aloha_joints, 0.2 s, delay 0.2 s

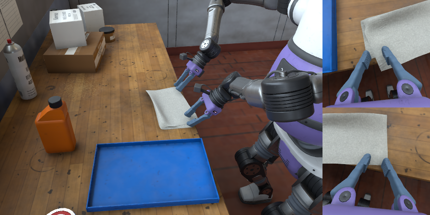R joints 81 58 -117 120 -162 47 102, 486 -242 24, 65 16 -74, 0 -98 -20, 30. L joints 84 11 -118 104 -150 67 122, 489 -12 24, 65 -16 -74, 0 -98 20, 30. Torso joints 234. Camera 709 722 645, -12 -79 -60, -99 15 0
[1.463, 0.188, -2.062, 1.813, -2.624, 1.168, 2.137, 0.30, 1.405, 1.019, -2.046, 2.101, -2.835, 0.829, 1.781, 0.30, 0.234]

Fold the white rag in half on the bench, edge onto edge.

[1.531, 0.189, -2.046, 1.888, -2.566, 1.219, 2.065, 0.45, 1.403, 1.019, -2.048, 2.096, -2.831, 0.824, 1.783, 0.30, 0.234]
